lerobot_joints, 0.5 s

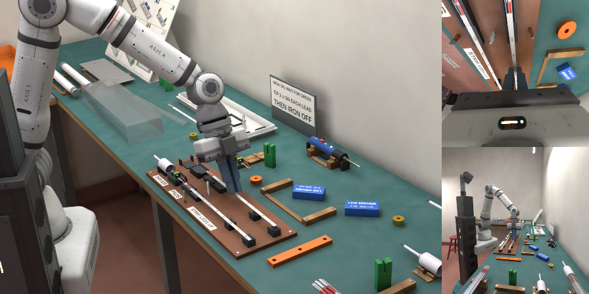R joints 91 13 119 -31 40 85, -24 -469 49, -34 -18 -92, 45 -89 1, 6. Torso joints 305. Base. Camera -1293 -430 761, 90 -1 -43, -5 -100 -8
{"j1.pos": 91.2, "j2.pos": 13.3, "j3.pos": 119.0, "j4.pos": -30.9, "j5.pos": 40.3, "j6.pos": 84.5, "grip.pos": 5, "t1.pos": 305.1, "forward.pos": 0.0, "left.pos": 0.0, "turn_left.pos": 0.0}

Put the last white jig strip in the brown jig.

{"j1.pos": 91.2, "j2.pos": 14.4, "j3.pos": 119.6, "j4.pos": -32.0, "j5.pos": 38.6, "j6.pos": 85.5, "grip.pos": 0, "t1.pos": 305.0, "forward.pos": -0.1, "left.pos": 0.0, "turn_left.pos": 0.0}
